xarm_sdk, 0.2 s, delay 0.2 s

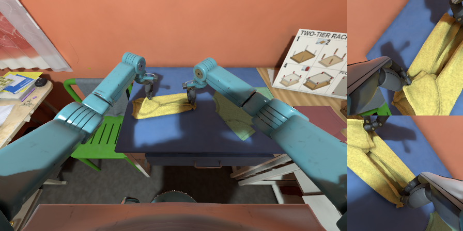R 591 -99 808, -36 -9 -93, 90 23 -37, 0, tips 14 44 122, 21 54 125, 4 53 124. L 620 133 817, -36 5 -93, -92 13 36, 0, tips 13 -55 118, 21 -46 122, 3 -54 124. Base. Head 0 55. Camera 155 0 1315, 57 0 -82, 0 -100 0
right.set_servo_cartesian([591.1, -98.7, 807.7, -158.5, 0.0, 104.1])
right.set_gripper_position(0)
right.move_thumb(13.6, 44.5, 122.2)
right.move_index(21.1, 53.8, 125.1)
right.move_middle(4.0, 53.0, 124.1)
left.set_servo_cartesian([620.3, 132.7, 817.4, 158.7, 0.0, -98.2])
left.set_gripper_position(0)
left.move_thumb(13.3, -55.0, 118.2)
left.move_index(20.8, -45.8, 121.6)
left.move_middle(3.0, -54.0, 124.4)
base.move(0.0, 0.0, 0.0)
head.move(-0.1, 54.9)

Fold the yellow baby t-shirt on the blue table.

right.set_servo_cartesian([597.9, -97.0, 812.8, -162.2, -0.1, 104.1])
right.set_gripper_position(204)
right.move_thumb(15.3, 26.6, 124.8)
right.move_index(21.6, 66.4, 125.8)
right.move_middle(4.7, 66.5, 126.0)
left.set_servo_cartesian([625.6, 134.4, 823.8, 161.3, -0.1, -98.2])
left.set_gripper_position(211)
left.move_thumb(16.0, -24.4, 125.4)
left.move_index(22.0, -64.4, 125.6)
left.move_middle(4.2, -66.4, 125.9)
